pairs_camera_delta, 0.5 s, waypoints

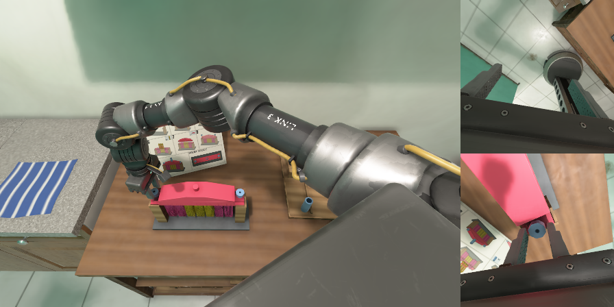R -250 119 711, 0 64 77, -21 75 -63, 32. L -595 208 258, 0 64 77, 87 -38 32, 110. Base. Head -30 50. Camera 809, 0 -64 -77

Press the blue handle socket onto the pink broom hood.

R: position x=+26 y=-36 z=-42 grip=+18 | L: position x=+0 y=+0 z=-1 | base forward=+0 left=+0 turn_left=+0.0
